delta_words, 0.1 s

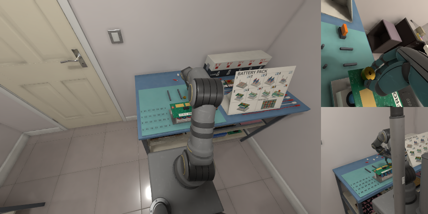R 239 552 452, 1 100 1, 75 0 -66, 10, tips 12 30 103, 18 57 105, 3 47 103. Base. Camera 651, 0 79 61, 100 0 0

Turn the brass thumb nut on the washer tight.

R right 2 down 1 away 1 tipaway 0 close 10t509519492i499485495m500499500 B500500500
